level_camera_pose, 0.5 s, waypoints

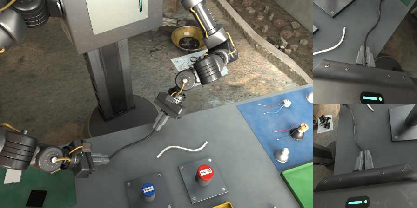R -164 746 332, 61 73 30, 44 0 -90, 4. L 16 744 465, -48 73 -48, -71 0 71, 4. Base. Camera 1522, 1 79 61, 100 -2 0
R459686333561573530544500410004 L504686366452573452429500571004 B500500500

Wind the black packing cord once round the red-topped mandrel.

R473672327564573523533500406000 L521672360455573449425500566000
